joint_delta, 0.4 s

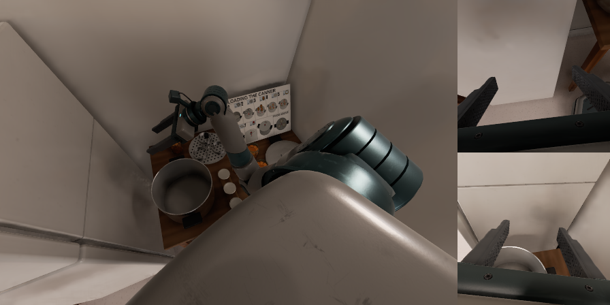R joints 17 9 3 138 51 -103 164, 534 -119 1185, 53 64 -56, 77 -64 -1, 82. L joints -28 -2 43 130 53 -83 124, 315 375 920, 61 -27 -74, -40 -92 0, 128. Torso joints 922. Base. Head -44 56. Camera 104 -49 1635, 40 -39 -83, -70 -71 0

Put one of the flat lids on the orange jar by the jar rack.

R401577621542559470496500 L500500500500499500500500 B500500500
